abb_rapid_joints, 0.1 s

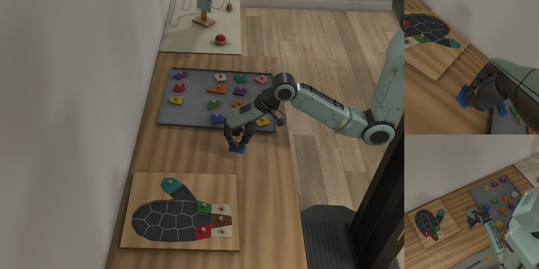R joints 3 -7 127 3 -81 -5, 507 6 69, 2 -1 -100, 100 4 2, 1, tips 19 41 149, 22 68 150, 8 53 86, -13 49 76. Torso joints 706. Base. Camera 586 976 1046, 3 -72 -70, -100 -5 1
MoveAbsJ [3.0,-7.4,126.8,2.8,-81.4,-4.8], vmax, fine, tool0;
g_MoveTo 1.0;
Set_thumb [19.2,40.5,148.8];
Set_index [21.6,68.3,150.3];
Set_middle [8.4,52.9,85.5];
Set_ring [-13.3,48.9,76.2];
Set_torso [705.8];
Set_base [0.0,0.0,0.0];

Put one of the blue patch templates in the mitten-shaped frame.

MoveAbsJ [-5.7,-4.0,123.1,0.2,-80.5,-0.4], vmax, fine, tool0;
g_MoveTo 0.3;
Set_thumb [19.5,42.3,148.4];
Set_index [21.8,65.2,149.7];
Set_middle [8.4,52.9,85.4];
Set_ring [-13.4,48.9,76.1];
